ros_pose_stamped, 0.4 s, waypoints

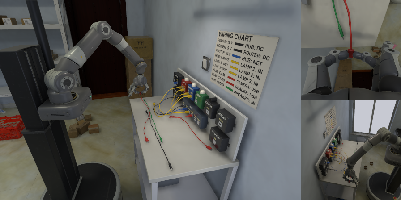R 473 491 61, -4 21 -98, -100 -9 2, 10, tips 0 -18 157, 30 101 174, 0 15 159, -30 96 176. Camera 507 -860 671, 4 89 -45, 100 -4 -1
pose: {position: {x: 0.4726, y: 0.4911, z: 0.0606}, orientation: {x: -0.735, y: 0.670, z: 0.084, w: 0.066}}
gripper: {position: 0.0100}
thumb: {thumb_x: 0.0000, thumb_y: -0.0181, thumb_z: 0.1571}
index: {index_x: 0.0303, index_y: 0.1014, index_z: 0.1743}
middle: {middle_x: 0.0000, middle_y: 0.0152, middle_z: 0.1593}
ring: {ring_x: -0.0303, ring_y: 0.0960, ring_z: 0.1758}

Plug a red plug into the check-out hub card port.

pose: {position: {x: 0.4602, y: 0.4396, z: 0.0554}, orientation: {x: -0.756, y: 0.646, z: 0.086, w: 0.063}}
gripper: {position: 0.0000}
thumb: {thumb_x: 0.0000, thumb_y: -0.0124, thumb_z: 0.1538}
index: {index_x: 0.0303, index_y: 0.1072, index_z: 0.1704}
middle: {middle_x: 0.0000, middle_y: 0.0054, middle_z: 0.1541}
ring: {ring_x: -0.0303, ring_y: 0.0955, ring_z: 0.1761}
